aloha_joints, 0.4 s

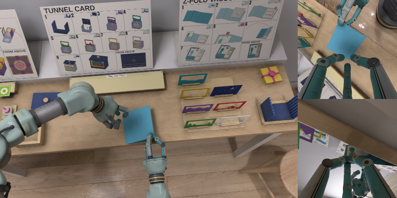R joints 34 15 -72 84 -50 -50 30, 608 36 46, 93 37 2, -37 93 8, 0, tips 0 -5 146, 6 3 146, -7 4 146. L joints 97 34 -113 74 132 -62 42, 630 171 130, 16 -37 -91, -98 6 -20, 18, tips 0 17 146, 15 -8 146, -15 -8 146. Torso joints 373. Base. Camera 341 -24 1081, 38 10 -92, 27 -96 0
[1.695, 0.592, -1.979, 1.300, 2.304, -1.075, 0.728, 0.13, 0.000, 0.017, 0.146, 0.015, -0.008, 0.146, -0.015, -0.008, 0.146, 0.585, 0.269, -1.262, 1.467, -0.881, -0.867, 0.524, 0.00, 0.000, -0.005, 0.146, 0.006, 0.003, 0.146, -0.007, 0.004, 0.146, 0.373, 0.000, 0.000, 0.000]

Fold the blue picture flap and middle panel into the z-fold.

[1.564, 0.517, -1.984, 1.199, 2.244, -0.962, 0.660, 0.13, 0.000, 0.017, 0.146, 0.016, -0.008, 0.147, -0.015, -0.008, 0.146, 0.570, 0.265, -1.247, 1.444, -0.915, -0.846, 0.595, 0.07, 0.000, 0.010, 0.137, -0.013, -0.007, 0.132, 0.013, -0.008, 0.132, 0.374, 0.000, 0.000, 0.000]
